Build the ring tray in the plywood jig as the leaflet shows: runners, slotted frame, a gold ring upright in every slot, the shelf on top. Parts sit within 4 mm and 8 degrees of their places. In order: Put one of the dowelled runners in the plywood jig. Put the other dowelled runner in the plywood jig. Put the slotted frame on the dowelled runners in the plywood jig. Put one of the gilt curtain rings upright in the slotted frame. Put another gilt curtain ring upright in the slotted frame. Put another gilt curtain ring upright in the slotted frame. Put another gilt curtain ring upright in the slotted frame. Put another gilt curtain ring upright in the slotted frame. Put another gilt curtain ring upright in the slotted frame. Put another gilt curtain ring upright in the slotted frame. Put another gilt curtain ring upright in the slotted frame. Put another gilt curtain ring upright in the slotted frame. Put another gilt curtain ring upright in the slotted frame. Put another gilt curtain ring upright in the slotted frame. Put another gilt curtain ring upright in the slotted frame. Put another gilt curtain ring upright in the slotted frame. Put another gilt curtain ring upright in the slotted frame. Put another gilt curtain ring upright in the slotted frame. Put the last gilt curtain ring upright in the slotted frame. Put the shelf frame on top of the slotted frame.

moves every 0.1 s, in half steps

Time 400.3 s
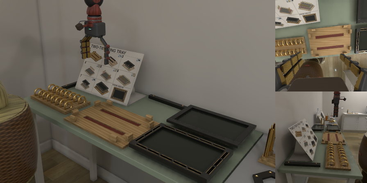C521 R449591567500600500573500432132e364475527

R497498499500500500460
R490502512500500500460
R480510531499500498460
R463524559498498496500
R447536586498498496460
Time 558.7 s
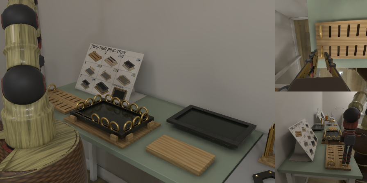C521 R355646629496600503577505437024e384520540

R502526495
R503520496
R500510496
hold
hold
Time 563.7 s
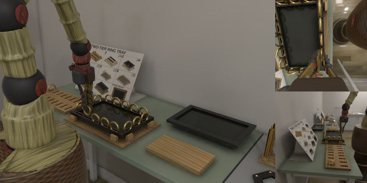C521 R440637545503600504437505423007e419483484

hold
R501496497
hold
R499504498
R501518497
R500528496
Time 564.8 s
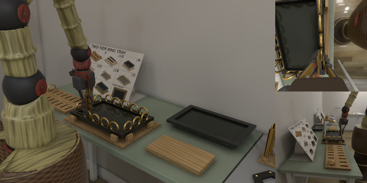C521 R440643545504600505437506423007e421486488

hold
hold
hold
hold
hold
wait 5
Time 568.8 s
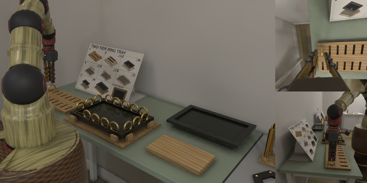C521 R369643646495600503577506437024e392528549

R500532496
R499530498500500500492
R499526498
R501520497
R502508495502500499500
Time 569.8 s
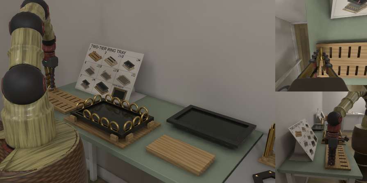C521 R369651646496600503577505437007e391533551

hold
hold
hold
hold
hold
R501472497
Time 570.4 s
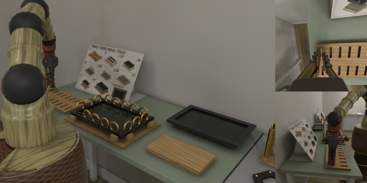C521 R369651646496600503577505437007e391533551

R501446497500504500500
R502408495500520500500
R506394486500534500500
R523400461500544500500
R542430429498548501500
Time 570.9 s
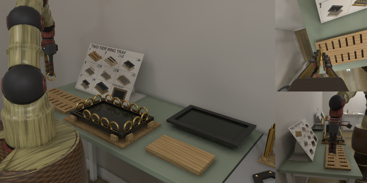C521 R372630641497600505559506420007e393519544

R560464406498548501500
R568482396499546498500
R570496390497544499500
R568498391497542499500
R568498391497542499500
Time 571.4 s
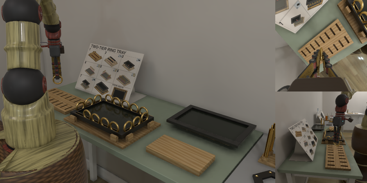C521 R387627618498600506527506404007e401500525

R570498390499542498500
R570496390499542498500
R571496389497542499500
R570496390497542499500
R570498390497542499500
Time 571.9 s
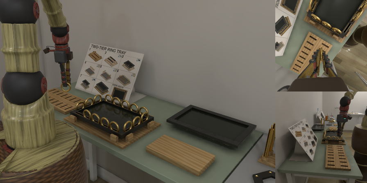C521 R407627587500600506486506401007e408489506

R570498390497542499500
R570498390499542498500
R570498390499544498500
R567500394499542498500
R556516413497540499500
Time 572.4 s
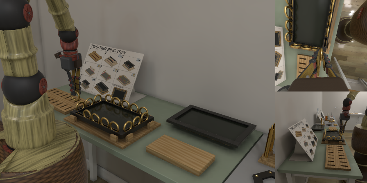C521 R424627560502600506450506413007e414482486

R541536436497536499500
R521548467497526499500
R507546487499516498500
R501526497
R499508498
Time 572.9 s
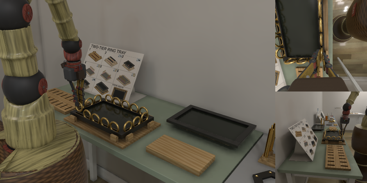C521 R428637555504600504436505423007e416484489

R500496496
hold
hold
hold
R500498500
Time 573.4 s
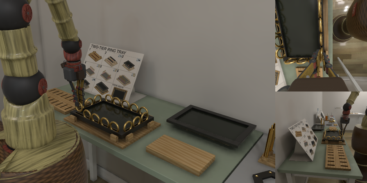C521 R428637554504600504436505423007e416484489

hold
hold
hold
R501510497
R501524497
R501530497
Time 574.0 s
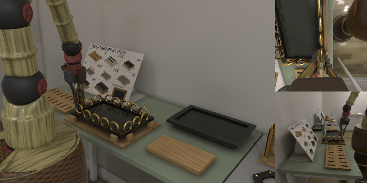C521 R428640554504600504436505423007e416486491

R499524498501500502512
R500512496
R500504496
R500498496502500499500
hold
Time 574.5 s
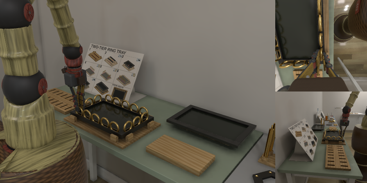C521 R428644555503600504436505423011e417487494

hold
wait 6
R500496496
hold
hold
hold
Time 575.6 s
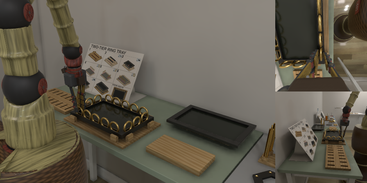C521 R428643554503600504436505423019e417487493

R499472498
R507450496
R537440490
R572450479500500500525
R606470475
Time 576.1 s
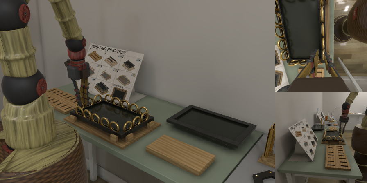C521 R435634553503600505436506423019e418483485

R622490471499500498500
R630500469
R632500468
R632498468
R631500466500500496500
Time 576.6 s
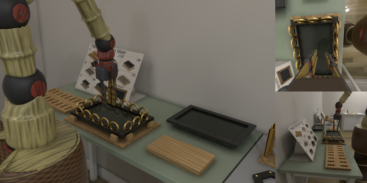C521 R468633546502600505436505423036e429484485

R631500466
R633500466
R634500467
R632500468500500496500
R632500468
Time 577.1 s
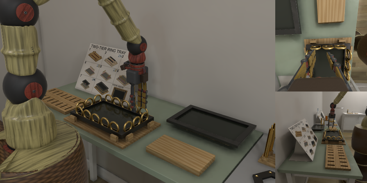C521 R501633538503600506437506423044e445488486

R631500466
R632500468501500497500
R632500468
R632500468
R630502469500500496500
